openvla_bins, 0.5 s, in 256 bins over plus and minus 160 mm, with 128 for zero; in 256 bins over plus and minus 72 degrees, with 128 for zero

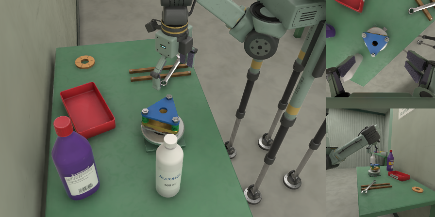R 25 -89 866, -1 68 73, 63 -56 53, 120. Base. Camera 816, 2 -68 -73

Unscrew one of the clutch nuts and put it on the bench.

124 131 134 128 135 136 255 128 128 128
